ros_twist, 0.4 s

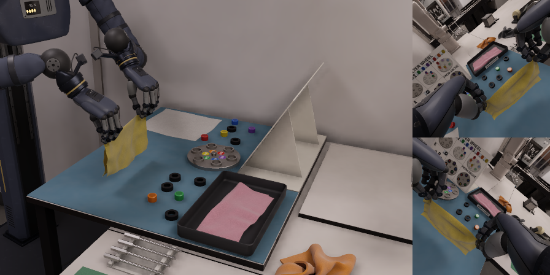R 552 -155 171, -5 10 -99, 92 39 0, 0, tips 15 41 122, 21 54 124, 4 56 124, -13 52 121, -27 54 109. L 515 14 171, 1 -8 -100, -100 -3 -1, 0, tips 15 -43 122, 21 -57 125, 4 -56 124, -13 -52 122, -28 -54 109. Base. Camera 1384 -927 670, -51 75 -41, 82 57 2

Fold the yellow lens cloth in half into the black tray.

right_twist: {linear: {x: 0.032, y: 0.012, z: 0.003}, angular: {x: 0.00, y: 0.00, z: -0.02}}
right_gripper: {position: 0.000}
right_thumb: {thumb_x: 0.000, thumb_y: 0.000, thumb_z: 0.000}
right_index: {index_x: 0.000, index_y: 0.000, index_z: 0.000}
right_middle: {middle_x: 0.000, middle_y: 0.000, middle_z: 0.000}
right_ring: {ring_x: 0.000, ring_y: 0.000, ring_z: 0.000}
right_little: {little_x: 0.000, little_y: 0.000, little_z: 0.000}
left_twist: {linear: {x: 0.032, y: 0.012, z: 0.001}, angular: {x: 0.00, y: 0.01, z: -0.02}}
left_gripper: {position: 0.000}
left_thumb: {thumb_x: 0.000, thumb_y: 0.000, thumb_z: 0.000}
left_index: {index_x: 0.000, index_y: 0.000, index_z: 0.000}
left_middle: {middle_x: 0.000, middle_y: 0.000, middle_z: 0.000}
left_ring: {ring_x: 0.000, ring_y: 0.000, ring_z: 0.000}
left_little: {little_x: 0.000, little_y: 0.000, little_z: 0.000}
cmd_vel: {linear: {x: 0.000, y: 0.000}, angular: {z: 0.000}}
